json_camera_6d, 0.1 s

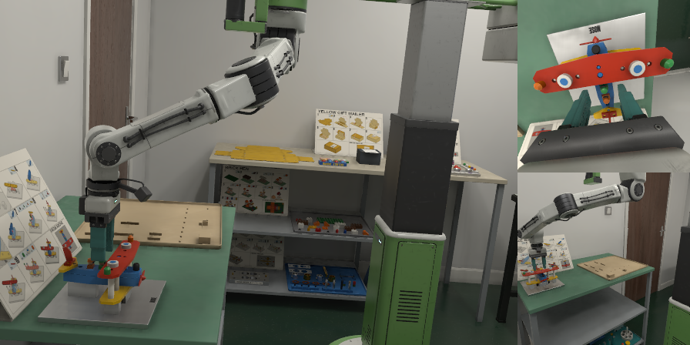R -329 163 1168, -7 98 19, 0 20 -98, 50. Base. Camera 528, 7 -98 -20
{"arm": {"position": [-0.329, 0.163, 1.168], "rotation": [0.997, 0.072, 0.019, 0.005, 0.196, -0.981], "gripper": 0.050}, "base": [0.000, 0.000, 0.000]}

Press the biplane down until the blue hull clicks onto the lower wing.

{"arm": {"position": [-0.330, 0.190, 1.173], "rotation": [0.997, 0.073, 0.016, 0.002, 0.194, -0.981], "gripper": 0.050}, "base": [0.000, 0.000, 0.000]}
